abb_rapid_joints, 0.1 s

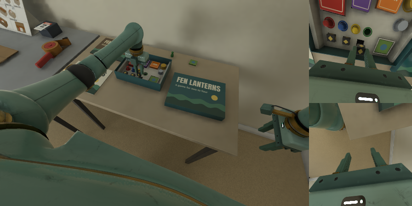R joints 29 44 -21 124 162 164 58, 385 -292 132, 1 -1 -100, 100 1 1, 60. L joints 59 27 -39 63 89 -123 61, 580 298 76, -1 0 -100, 1 -100 0, 24. Torso joints 342. Base. Camera 129 26 564, 49 20 -85, 37 -93 0
T_ROB_R: MoveAbsJ [29.0,44.0,-21.0,123.7,161.5,164.1,57.7], vmax, fine, tool0;
T_ROB_R: g_MoveTo 59.6;
T_ROB_L: MoveAbsJ [58.6,26.7,-38.8,63.4,88.8,-122.9,60.5], vmax, fine, tool0;
T_ROB_L: g_MoveTo 23.9;
Set_torso [342.4];
Set_base [0.0,0.0,0.0];

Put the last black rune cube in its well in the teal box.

T_ROB_L: MoveAbsJ [57.6,26.0,-39.0,61.3,85.0,-118.6,57.0], vmax, fine, tool0;
T_ROB_L: g_MoveTo 0.2;
